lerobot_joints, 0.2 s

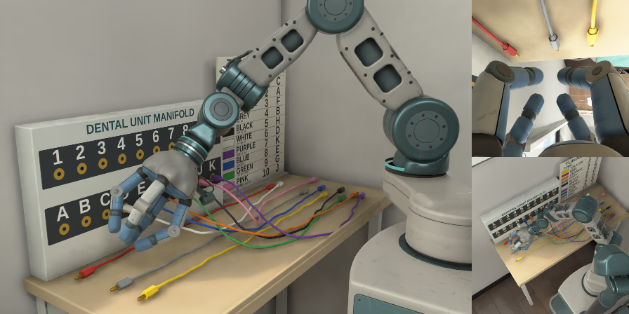R joints 53 -82 29 111 -31 4 -82, 509 254 911, 19 69 -70, -59 65 48, 32, tips 0 -26 158, 26 0 158, 0 26 157, -26 0 158. Torso joints 562. Camera -70 745 1212, 58 -79 -23, -81 -59 -1
{"j1.pos": 53.2, "j2.pos": -81.6, "j3.pos": 29.5, "j4.pos": 111.0, "j5.pos": -31.4, "j6.pos": 3.7, "j7.pos": -81.8, "grip.pos": 20, "thumb_x.pos": 0.0, "thumb_y.pos": -25.5, "thumb_z.pos": 157.8, "index_x.pos": 25.6, "index_y.pos": 0.0, "index_z.pos": 157.8, "middle_x.pos": 0.0, "middle_y.pos": 25.6, "middle_z.pos": 157.4, "ring_x.pos": -25.9, "ring_y.pos": 0.0, "ring_z.pos": 157.7, "t1.pos": 561.6}

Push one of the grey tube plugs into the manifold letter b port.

{"j1.pos": 50.2, "j2.pos": -74.2, "j3.pos": 38.4, "j4.pos": 103.0, "j5.pos": -40.1, "j6.pos": 11.1, "j7.pos": -91.0, "grip.pos": 20, "thumb_x.pos": 0.0, "thumb_y.pos": -25.5, "thumb_z.pos": 157.8, "index_x.pos": 25.2, "index_y.pos": 0.0, "index_z.pos": 157.9, "middle_x.pos": 0.0, "middle_y.pos": 25.3, "middle_z.pos": 157.3, "ring_x.pos": -26.0, "ring_y.pos": 0.0, "ring_z.pos": 157.9, "t1.pos": 561.7}
